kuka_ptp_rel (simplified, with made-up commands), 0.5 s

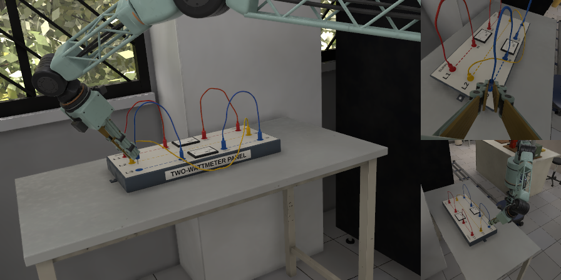R joints 45 72 44 -32 82 125, 605 -823 121, -55 -20 -81, -34 94 0, 11. Torso joints 221. Camera 895 408 521, -40 -87 -30, -89 44 -9

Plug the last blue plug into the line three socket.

PTP_REL {A1 0.01, A2 0.28, A3 -0.12, A4 -0.02, A5 -0.13, A6 0.07}
GRIP(0.0)
